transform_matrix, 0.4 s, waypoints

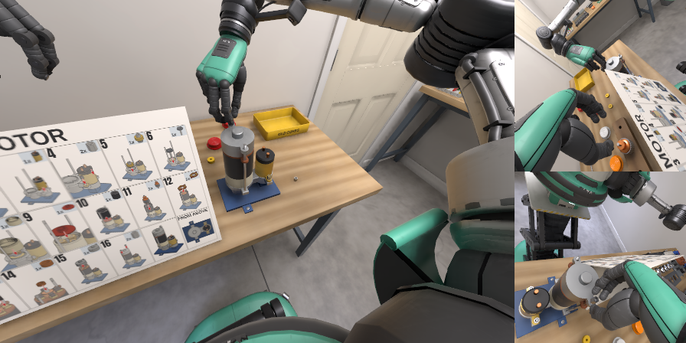R 470 -122 221, 0 0 -100, -67 74 0, 14, tips 15 32 124, 24 62 125, 6 60 125, -10 41 58, -22 41 53. L 496 163 326, 1 0 -100, -1 100 0, 36, tips 15 -21 124, 24 -73 125, 6 -72 125, -10 -40 66, -22 -39 59. Base. Camera 137 -33 422, 60 -30 -74, -39 -92 5
right matrix: -0.742 -0.670 -0.001 0.470 -0.670 0.742 -0.004 -0.122 0.003 -0.003 -1.000 0.221; gripper: 0.014; thumb: 0.015 0.032 0.124; index: 0.024 0.062 0.125; middle: 0.006 0.060 0.125; ring: -0.010 0.041 0.058; little: -0.022 0.041 0.053
left matrix: -1.000 -0.013 0.007 0.496 -0.013 1.000 0.004 0.163 -0.007 0.004 -1.000 0.326; gripper: 0.036; thumb: 0.015 -0.021 0.124; index: 0.024 -0.073 0.125; middle: 0.006 -0.072 0.125; ring: -0.010 -0.040 0.066; little: -0.022 -0.039 0.059
base: 0.000 0.000 0.000

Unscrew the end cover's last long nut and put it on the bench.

right matrix: -0.979 0.204 0.002 0.469 0.204 0.979 -0.008 -0.125 -0.004 -0.007 -1.000 0.222; gripper: 0.016; index: 0.024 0.063 0.125; middle: 0.006 0.062 0.125; ring: -0.010 0.040 0.064; little: -0.021 0.039 0.058
left matrix: -1.000 -0.013 0.007 0.495 -0.013 1.000 0.005 0.163 -0.007 0.005 -1.000 0.327; gripper: 0.037; index: 0.024 -0.072 0.125; little: -0.021 -0.039 0.060
